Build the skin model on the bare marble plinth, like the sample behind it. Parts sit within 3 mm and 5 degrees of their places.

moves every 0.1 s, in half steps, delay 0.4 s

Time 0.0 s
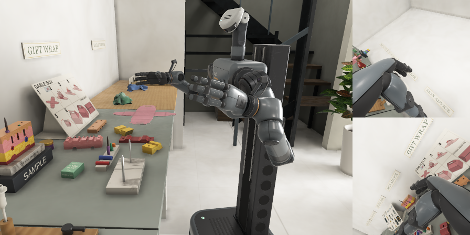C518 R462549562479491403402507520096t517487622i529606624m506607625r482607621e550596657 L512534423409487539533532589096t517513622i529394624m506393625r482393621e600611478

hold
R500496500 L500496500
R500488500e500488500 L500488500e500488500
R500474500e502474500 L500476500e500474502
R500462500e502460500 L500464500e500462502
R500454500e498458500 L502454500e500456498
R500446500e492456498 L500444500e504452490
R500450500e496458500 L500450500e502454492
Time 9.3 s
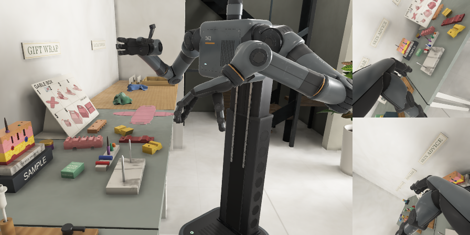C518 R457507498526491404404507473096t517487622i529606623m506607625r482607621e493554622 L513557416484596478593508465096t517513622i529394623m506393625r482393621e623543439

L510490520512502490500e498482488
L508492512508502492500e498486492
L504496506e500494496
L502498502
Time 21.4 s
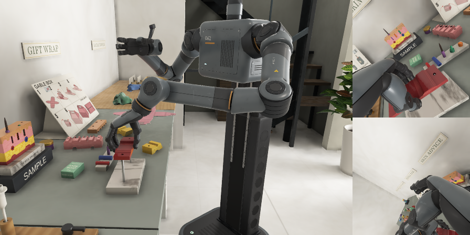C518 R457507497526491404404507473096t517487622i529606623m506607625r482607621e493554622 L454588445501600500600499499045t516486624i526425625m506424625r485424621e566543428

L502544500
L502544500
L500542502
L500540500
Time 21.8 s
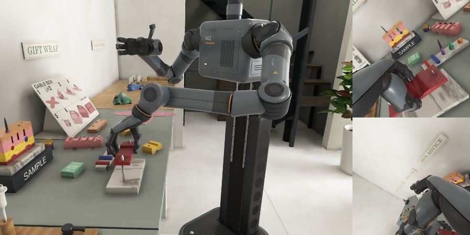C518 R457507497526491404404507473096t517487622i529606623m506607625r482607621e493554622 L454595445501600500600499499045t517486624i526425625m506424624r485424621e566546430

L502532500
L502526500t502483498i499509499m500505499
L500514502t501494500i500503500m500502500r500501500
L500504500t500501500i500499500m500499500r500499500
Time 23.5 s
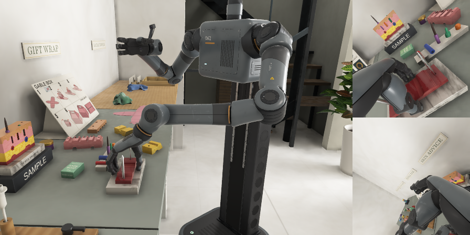C518 R457507498526491404404507473096t517487622i529606623m506607625r482607621e493554622 L454609446500600500600500499062t517493624i527415625m506415625r484414621e566550433

L510418530502508500500
L518428556500514498500t500502500i500497500m500497500r500498500
L526450582500518498500
L528470598500520500500
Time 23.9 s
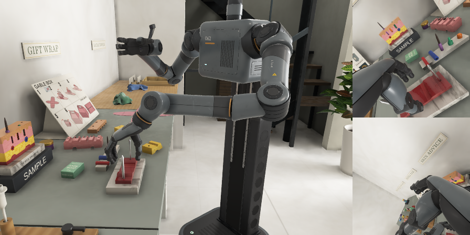C518 R457507497526491404404507473096t517487622i529606623m506607625r482607621e493554622 L454597446500600500600500499061t517493624i527415625m506415625r484414621e567546430

L532490606500522500500
L532500608500522500500
L532510608500522500500
L530518606500524500500
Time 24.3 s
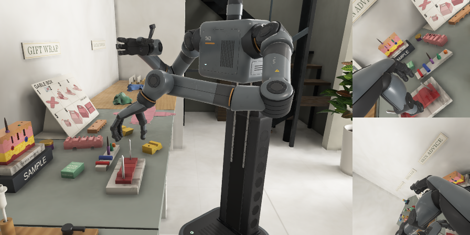C518 R457507497526491404404507473096t517487622i529606623m506607625r482607621e493554622 L458583459500600501599500488065t517494624i527412625m506412625r484413621e567543427

L530532600500526500500
L528546594502528500500
L522564576502528498500e492516520
L516576554500526500500e494514516
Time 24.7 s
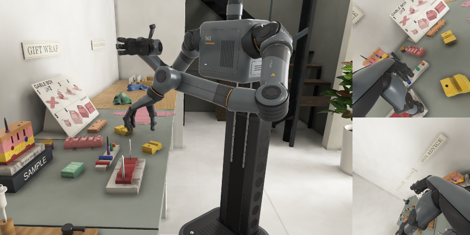C518 R457507498526491404404507473096t517487622i529606623m506607625r482607621e493554622 L465584482500600500596500472066t517494624i527412625m506412625r484412621e566547430

L508572528500516500500
L504558508
L500530500
L500510498
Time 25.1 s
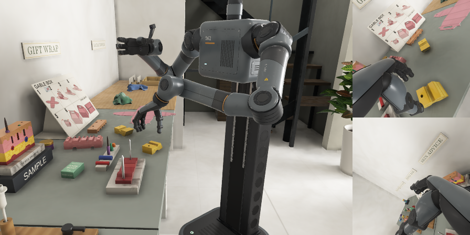C518 R457507498526491404404506473096t517487622i529606623m506607625r482607621e493554622 L470597501500600500587500451066t517494624i527412625m506412625r484412621e564552436

hold
hold
L500520498
L498538498500500502500
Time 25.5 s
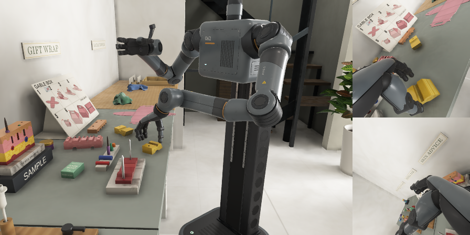C518 R457507498526491404404507473096t517487622i529606623m506607625r482607621e493554622 L471605502501600500586500449066t517494624i527412625m506412625r484412621e564554438

L498542500
L500534500
L500520500
hold
hold
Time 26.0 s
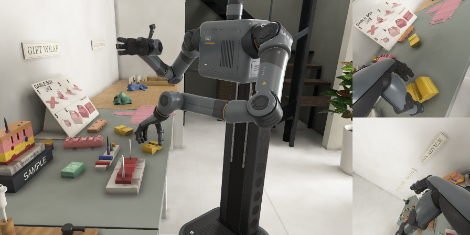C518 R457507498526491404404507473096t517487622i529606623m506607625r482607621e493554622 L470609502500600500586500449066t517494624i527412625m506412625r484412621e565555439

hold
Lt500497500i500503500m500505500r500504500
hold
Li500503500m500505500r500504500
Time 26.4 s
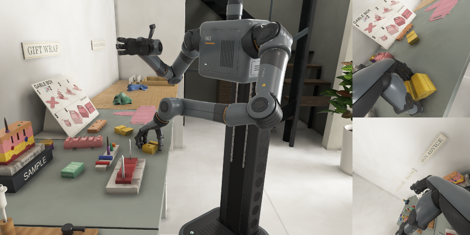C518 R457507498526491404404507473096t517487622i529606623m506607625r482607621e493554622 L470614502500600500586500449066t517494624i527412625m506412625r484412621e565557440

Lt500497500i500503500m500505500r500505500
Li500504500m500505500r500505500
Lt500497500m500505500r500505500
Lt500497500i500504500m500505500r500505500
Lt500497500i500505500m500505500r500505500
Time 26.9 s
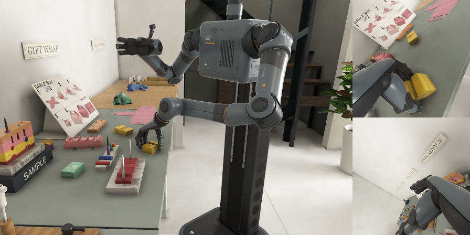C518 R457507498526491404404507473096t517487622i529606623m506607625r482607621e493554622 L470614502500600500586500449059t517492624i527415625m506417625r484416621e565557440

Lt500497500m500506500r500505500
Lt500501500i500505500m500501500r500506500
Li499506500r500502500
Li499506499r500500499
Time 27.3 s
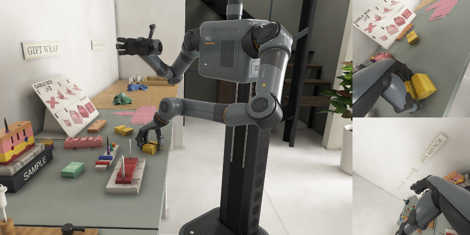C518 R457507498526491404404507473096t517487622i529606623m506607625r482607621e493554622 L470614502500600500586500449050t517488624i527420625m506424625r485424621e565557440

Li500503500
Lt500489499i500505499m500504499r500502499
Lt501478497i499510498m500507498
Lt502471495i499514497m500508498r500503500
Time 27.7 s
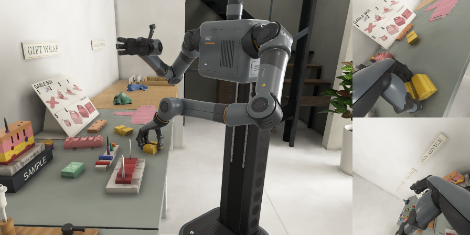C518 R457507498526491404404507473096t517487622i529606623m506607625r482607621e493554622 L470614502500600500586500449049t517490624i526426625m506425625r485427621e565557440

L500492500t502473495i499514496
L500476500t502472495i499517496m500510498r500504500
L500454498r500504499
L498434492500498500500
L494422478500494500500t503471494r500504499
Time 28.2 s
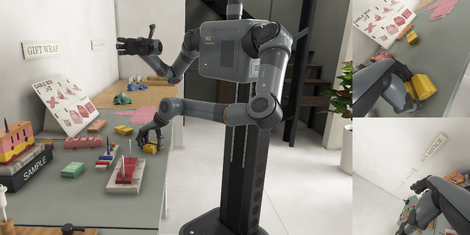C518 R457507498526491404404507473096t517487622i529606623m506607625r482607621e493554622 L470614502500600500586500449045t517488624i526427625m506426624r485426621e566557440

L490418460500492500500
L486418442500490500500
L484428430500486498500
L480440420500484500500
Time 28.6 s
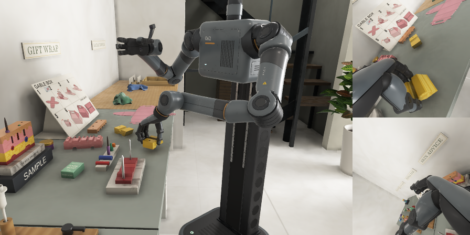C518 R457507498526491404404507473096t517487622i529606623m506607625r482607621e493554622 L470605501499600500586501450044t516488624i526427625m506427625r485427621e565554438

L478450412500484500500
L478460408500486500500
L478468406500484500500
L476474404500482500500e508468478
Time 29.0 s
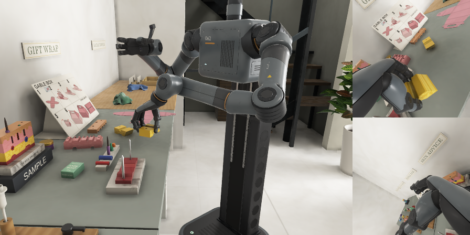C518 R457507498526491404404507473096t517487622i529606623m506607625r482607621e493554622 L467587488500600500591500458044t517488624i526427625m506427625r485427621e566546430

L476480402500482500500
L476484400498480500500
L476490402498480500500
L476496406500476500500
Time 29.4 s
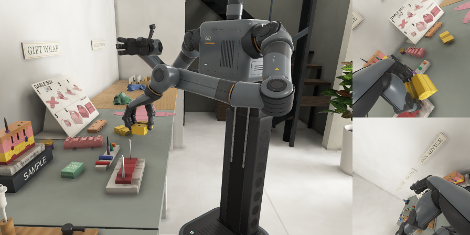C518 R457507498526491404404507473096t517487622i529606623m506607625r482607621e493554622 L463580470500600500595500467044t517488624i526427625m506427625r485427621e568541426

L480504412500472500500
L484512432500474500500
L492522464498482500500
L498520486
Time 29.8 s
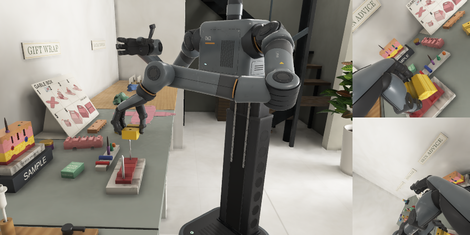C518 R457507497526491404404507473096t517487622i529606623m506607625r482607621e493554622 L457576447500600500599500483044t517488624i526427625m506427625r485427621e568535422

L500510498
L500502500500498502500
hold
L502498502500500500500
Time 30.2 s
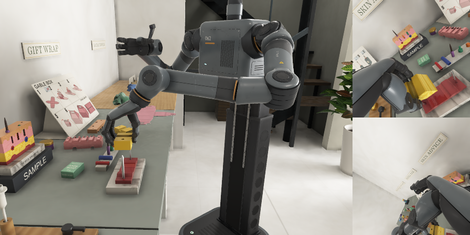C518 R457507497526492404404507473096t517487622i529606623m506607625r482607621e493554622 L454579435500600500600500499044t517488624i526427625m506427625r485427621e567536423

L500502500500502500500
L496510500500506500500
L496518500
L498518502
